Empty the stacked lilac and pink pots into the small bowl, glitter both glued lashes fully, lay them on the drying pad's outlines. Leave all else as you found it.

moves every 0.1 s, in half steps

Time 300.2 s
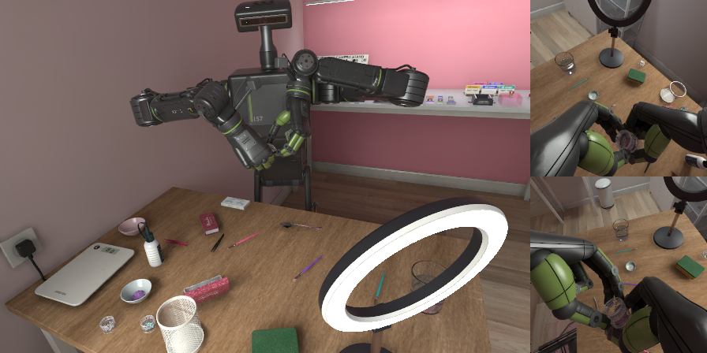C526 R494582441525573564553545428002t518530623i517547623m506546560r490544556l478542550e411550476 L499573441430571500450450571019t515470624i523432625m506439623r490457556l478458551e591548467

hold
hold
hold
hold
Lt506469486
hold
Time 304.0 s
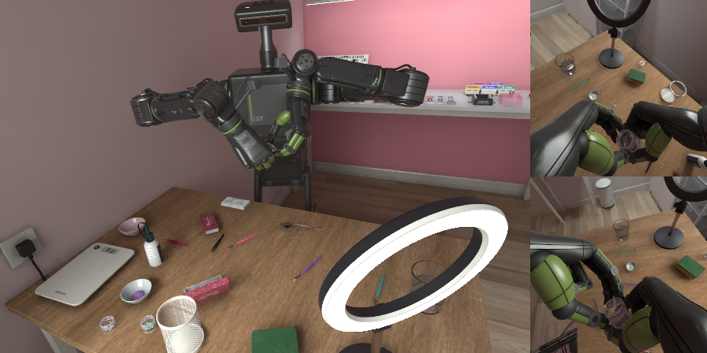C526 R494581441525572565554545429002t518530623i518547623m506547561r490544556l478542550e411550476 L499573441430572500450451571019t514470624i524431625m506440625r490457556l478458551e592548467

Lt500504499i501496500m500494500
Lt501512499i500488500m500483500r500502504l500501503
Lt501513500i500485500m500482500
Rt501532487i505475485 Lt501509500i500484500m500490500r500502507l501502506
Lt500502501i500492500m500499501l500501503
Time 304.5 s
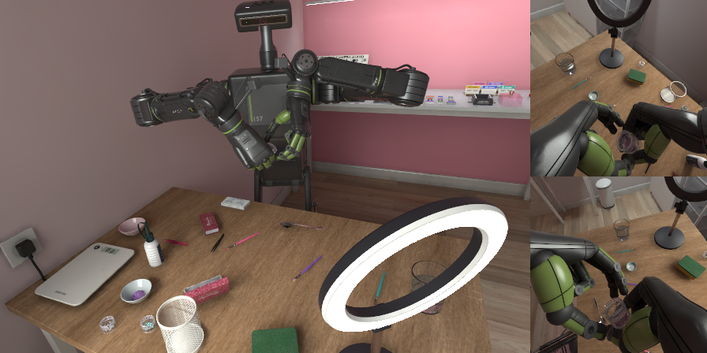C526 R494581441525572564554545429002t518529623i518547623m506546561r490544556l478542550e411550476 L499573441430571500450451571049t515483624i524416625m506422625r490459560l478459554e592548467

Rt500526491i504481490 L497496501i500504501l500500503
L494496498499500502500i500510500r500500502l500500502
L493496495t500499500i500510500r500500502
L493494495502498501500
Rt501529490i505478488 L495494496523476501500i500506500r500500502l501500501
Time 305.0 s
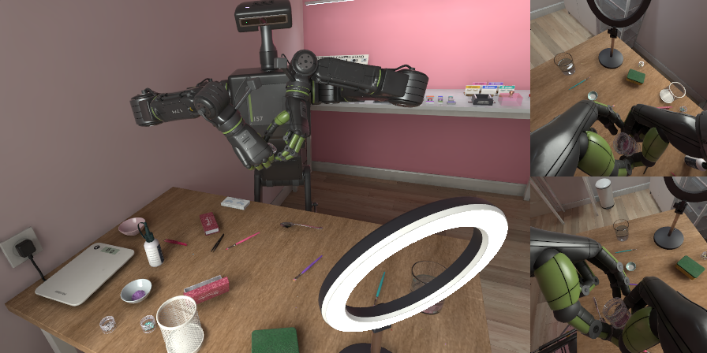C526 R494581441525573564554545428002t518529623i517547623m506546561r490544556l478542550e411549476 L498572440429571500449450570044t515482624i524421625m506425626r490459565l478460558e591548467

Rt501532487i505475485 L496496498549448501500i500506500
L497498501563434500500i500505500
Rt500526491i504481490 L499498502567432499500l500501501
Rt500529490i504478488 L499498502569430500500i500499500e464476492
L501498503569430500500
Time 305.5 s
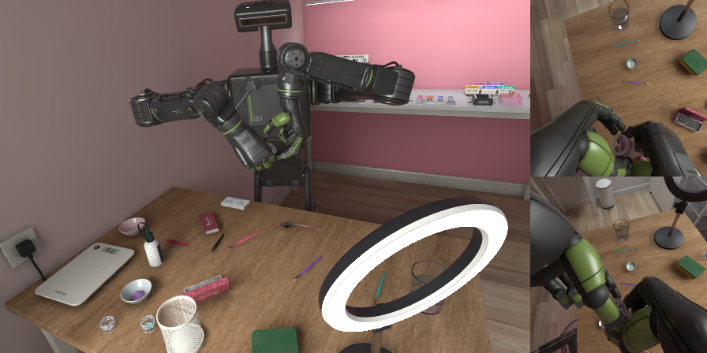C526 R494582441525572564554545429003t518529623i518547623m506546561r490544556l478542550e411550476 L498572439430571500429430497039t513480624i524427625m506425626r490459566l479461559e580543463

Rt500528490i504479489 L502498501566430501500t502502501i500498500
L501500503566432501500t503502501
Rt500526492i503481490 L501500503567432499500t502502501
Ri504480490 L501500503567432499500t500500499
L501500503566432501500t499500500e513522501
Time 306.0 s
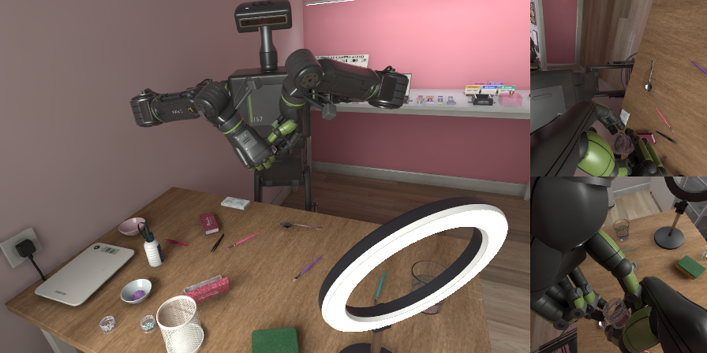C526 R494581441525572564554545429003t518529624i518548624m506547561r490544556l478542550e411550476 L498572439430571500453454425042t516482625i524425625m506425626r490459566l479461560e576547461

L501498503566430501500
L502500505566432501500
L503502503567432499500
Rt501529489i505476486 L503502503567432499500t506499500e548550515
Rt501532487i506473484 L504504502569430500500t510501500
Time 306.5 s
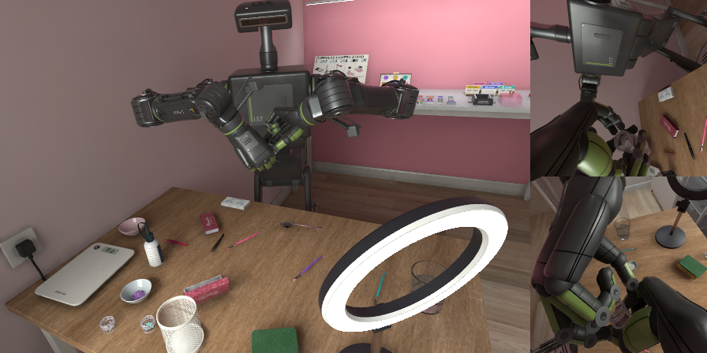C526 R495582442524572565554546429003t517529624i517549624m506547561r490544556l478542550e412550475 L498572440430571500514513402039t506479624i524425625m506425626r490459566l479461560e585556464

Rt502535485i507471482 L506506502569430500500t513504501
Rt502535485i506472483 L503506503567430499500t512508501
L500502504567430499500t508508501
Rt501530489i505477487 L498500506565432500500t501504501
Rt500529490i504478488 L498500504545454501500t496500500
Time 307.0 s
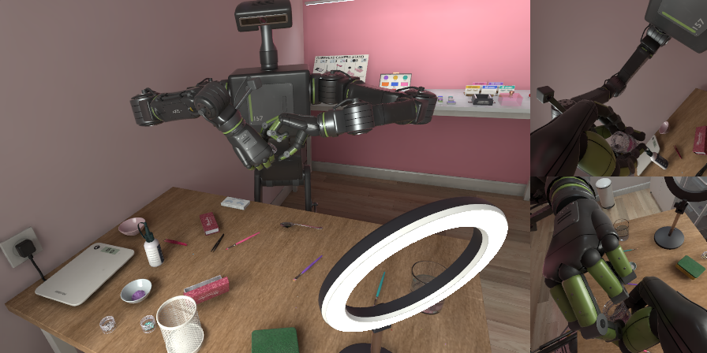C526 R494581441525572564554545429002t518529624i518547623m506547561r490544556l478542550e411549476 L499573440430572501567565464043t520483624i524425625m506425626r490459566l479461560e603563475

Rt501532487i505475485 Lt495499500m500499500
Rt500527490i504479489 L497498501502496501500t496498500
Rt500526491i503481490
hold
Lm499498500
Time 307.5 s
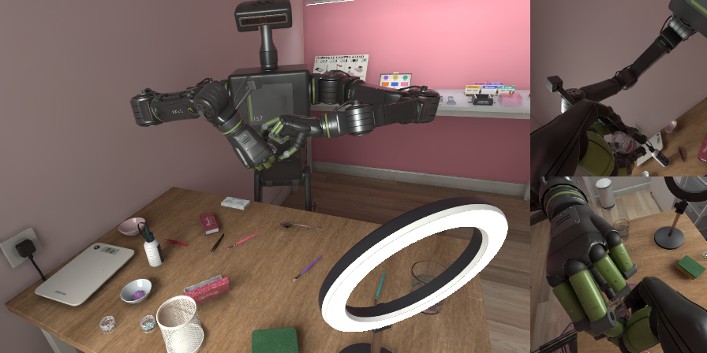C526 R494581441525572564554545429003t518529624i518548623m506547561r490544556l478542550e411549476 L499573440430571501569568474041t515482625i524425625m507425625r490459566l479461560e606563476

Lt500495500i500505500m499505500
hold
Rt501529489i504477487 Lt500495500i500505500m500505500
Rt500526492i503480490 Lt500495500i500505500m500506500
Lt500495500i500505500
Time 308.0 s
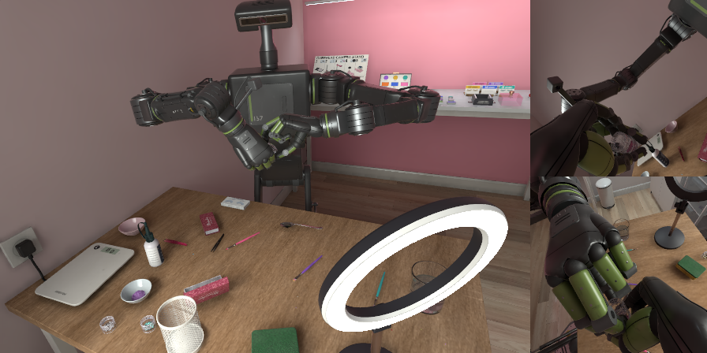C526 R494581441525572565554545429002t518529623i518547623m506547561r490544556l478542550e411549476 L499572440430571501569568474030t515476625i524431625m507430626r490459566l479461560e606563476

Lt500495500i500505500m500501500
Lt500495500i500501500m500499499
Lt500494498i499504499m500505498
Lt501481494i498511497m499512496r500500498l500499498
Lt503470488i497518494m499519493r500500497l501500497
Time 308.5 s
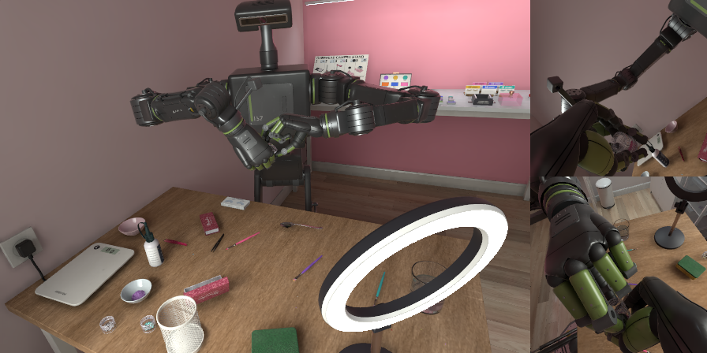C526 R494581441525572564554545429003t518529624i518549624m506547561r490544556l478542550e411549476 L499573440430571501569568474024t515471624i524433626m507431625r490459566l479461559e606563476

Lt504466485i497520493m499520492l501500497
Rt500527490i504477487 Lr500500497l501499497
Rt500526491i504479489 Lr500500497l501500498
Ll500500498
Lr500500497l500500498
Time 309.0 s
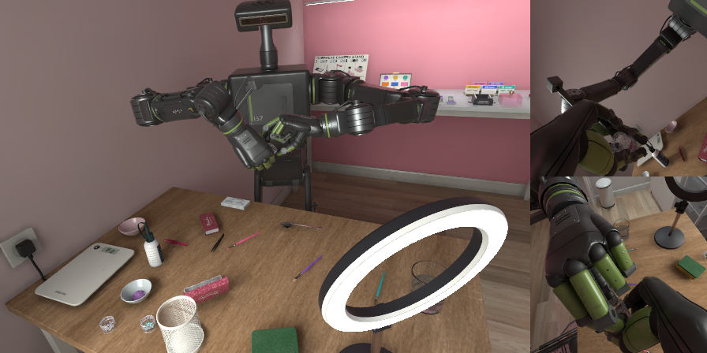C526 R494581441525572564554545429003t518529624i517548624m506547561r490544556l478542550e411549476 L499573440430571501569568474021t515470624i524434625m506433625r491460561l479460555e605563476

L497498501494506500500
L497498501474526500500r499500497l500499498
L497498501453548498500
L497498501444556499500
L497498501444558501500t502467485r500499498l500499499
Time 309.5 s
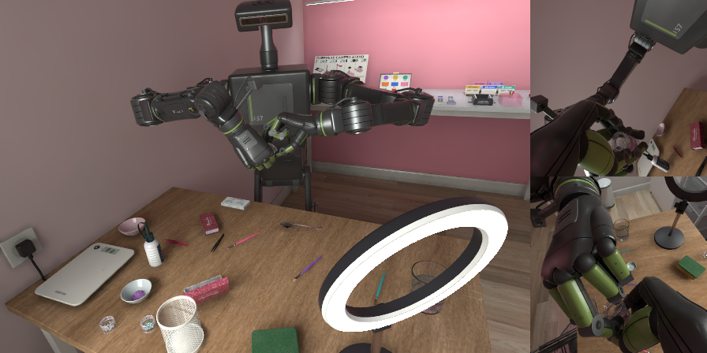C526 R495582441525572564554545429003t518529624i517548624m506546561r490544556l478542550e411549476 L499572440430571500555555437021t517470624i524434625m506433625r490460558l479459552e597563470

L497498501444558501500
L497498501442558498500
L497498501442558498500t500467485i498520493m500517493r500498499l500499499
Rt501529489i505477487 L497498501442558500500
Rt501532487i505474485 L499496502442558500500
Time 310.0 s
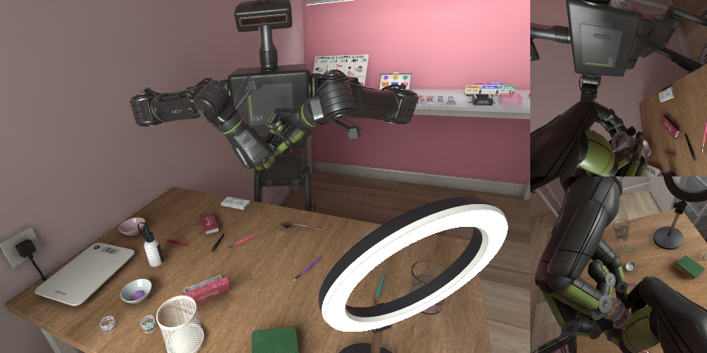C526 R494582441525573564553545428003t518529624i517548624m506546561r490544556l478542550e411549476 L498572439429571501513515402021t519470624i524434626m506434625r490458556l478458551e582557462

Rt501535485i506471482 L497496501442558500500t497468486
L497498501442558500500
L499496502439560501500
L498496504441558502500
L497496503442558500500
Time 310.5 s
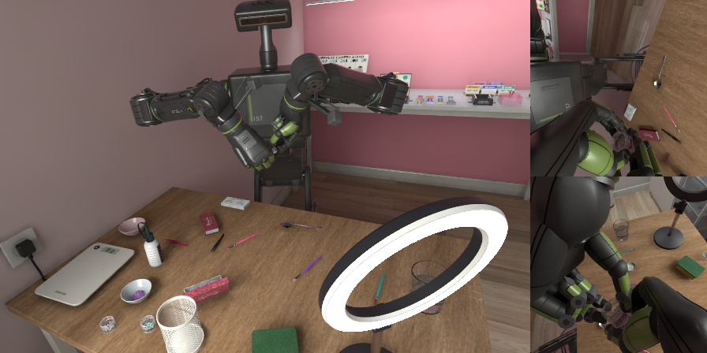C526 R494581441525573564554545429002t518530624i518547623m506546561r490544556l478542550e411549476 L498572439429570501456457421021t514470624i525435625m507432625r490457556l478458551e575550460

Rt501531488i505475486 L497496503442558500500
Rt500527490i504479489 L498496504448552500500
Rt501530488i505476486 L499496502470530501500t503468486m499519492
Rt501533486i506472483
Rt500535485i506471482
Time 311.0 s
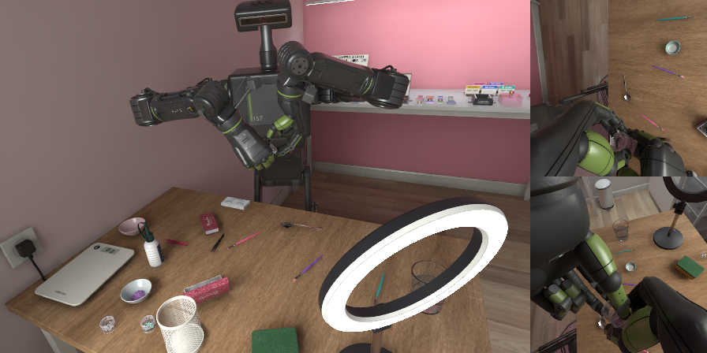C526 R494581441525573564553545428001t519530623i517547623m506546560r490544556l478542550e411549476 L498572440429571501435435460021t516470624i525435625m506433625r490457556l478458551e576546461

Rt500534485
hold
hold
hold
hold
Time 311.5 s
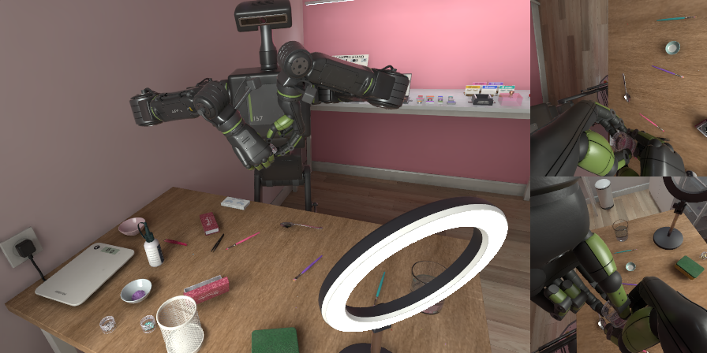C526 R494581441525573564553545428001t520530623i518547623m506546560r490544556l478542550e411549476 L498572440429571501435435460021t517470624i525435625m506433625r490457556l478458551e576546461

hold
L498498504485514500500e509484506
L498498504471526501500e515472510
L498496504469530502500t499467485m500516493
L499496502469532502500
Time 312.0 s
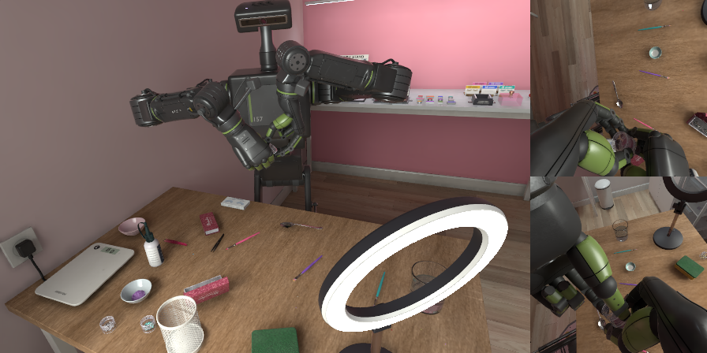C526 R494581441525573564553545428001t520530623i518547623m506546560r490544556l478542550e411550476 L498572440429571501430431481021t520470624i525434626m506435625r490457556l478458551e578543463

L497498501467532502500t496467485m500515494
L497498503467532502500
L498498504468532500500t493468486
L498496504470532501500
L497496503476524501500
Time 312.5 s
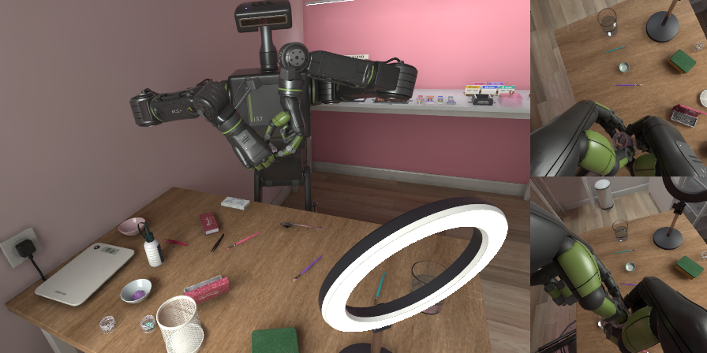C526 R494581441525573564553544428001t521530623i518547623m506546559r490544556l478542550e411550476 L498572440429571501431431523019t523469624i525434625m505435625r490457556l478458551e583543464

R499498502500500500500 L499498502506494500500t489468486i496520492
hold
Lt488469485
hold
Lt488468485
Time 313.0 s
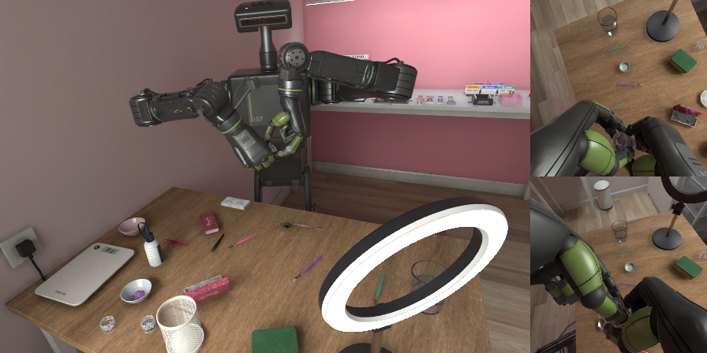C526 R494581441526573563553544427001t521530623i518547623m506546559r490544556l478542550e411550476 L498572440429571502431430518019t522469624i524435625m505435625r490457556l478458551e582543464

R501498503 L500498504
Lt487468485i497519493
hold
hold
Rt497531487i505475485
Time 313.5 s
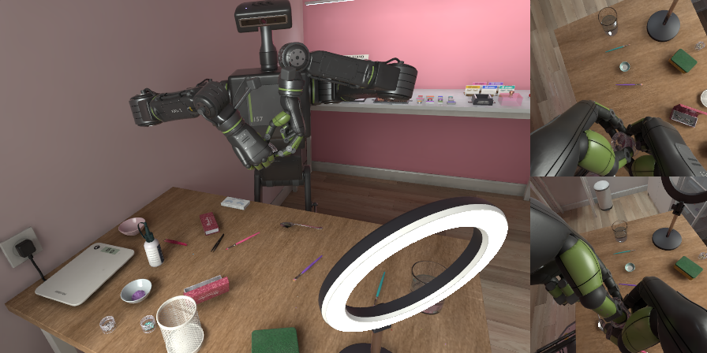C526 R494581441526573563553544427001t521530623i518547623m506546559r490544556l478542550e411550476 L498572440429571502431430518020t520469624i524435625m505434625r490457556l478458551e582543464

Rt495524492i503482491
Rt495518495i502487495
Rt495514497i501491497
R499498502500500500500t496512497i501492497
R497500501496504498500t496511498i501492497
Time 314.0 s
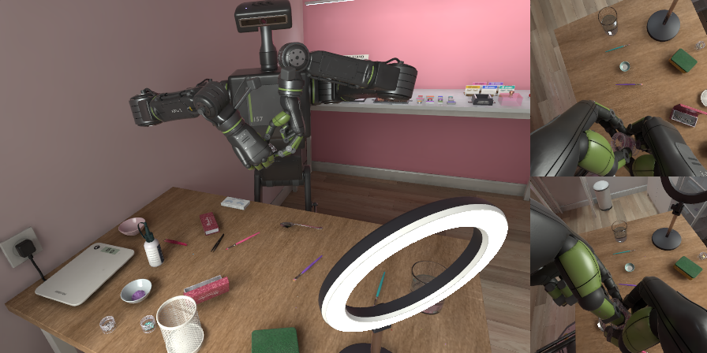C526 R494581441526573563553544427005t518528624i517550625m506546560r490544556l478542550e410549476 L498572440429571502431430518020t518469624i524435625m505433626r490457556l478458551e582543464

R495502502496506500500t497510498i501494498 Lt490469486m501518492
R495502502496504500500t497509498i501495498m500499503l500500501
R496502500494504500500i501496499m500499504r500499501
R496502500494506500500t497509498i500498499m500499504r500499502l501499502 Lt500469487i498514495
R494502500496506498500m500499505r500499502
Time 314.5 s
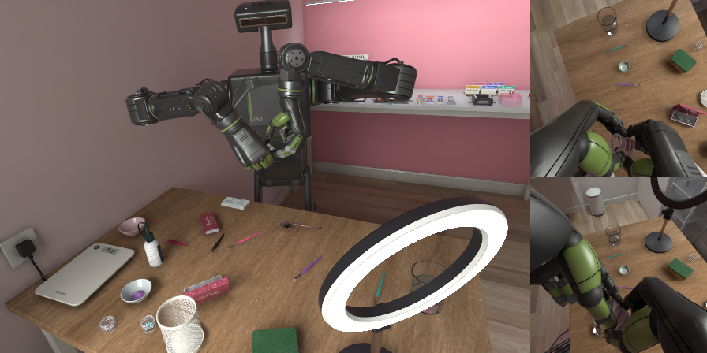C526 R494582441530577556549539422006t518526625i517550625m506546561r490543556l478542551e407549478 L498572440429571502431430518019t505469623i524440624m508431626r490457556l478458551e582543464

R494504500496506498500t497508499r500499502l501499502 Lt506470487m498521491
R494504500496506500500m500499505
R494504500496506500500r500499501 Lt507469487i497511496
Ri500498499m500499505r500500501l500500501 Lt508469487
R496504500i500498500
